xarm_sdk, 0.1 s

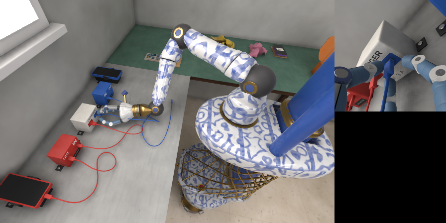R 656 84 845, 95 27 -13, -11 -11 -99, 27, tips 0 -18 146, 25 12 150, -16 9 147. Base. Camera 296 497 1447, 9 -64 -76, -98 -19 5
arm.set_servo_cartesian([655.8, 83.6, 844.7, -97.6, -4.4, -73.5])
arm.set_gripper_position(162)
arm.move_thumb(0.0, -18.5, 146.4)
arm.move_index(25.2, 12.4, 149.9)
arm.move_middle(-16.0, 8.7, 146.8)
base.move(0.0, 0.0, 0.0)

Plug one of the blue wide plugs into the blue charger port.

arm.set_servo_cartesian([654.1, 85.4, 843.3, -98.0, 0.1, -76.0])
arm.set_gripper_position(127)
arm.move_thumb(0.0, -18.9, 146.4)
arm.move_index(16.6, 9.8, 147.2)
arm.move_middle(-15.6, 8.1, 146.8)
base.move(-0.1, 0.0, 0.0)
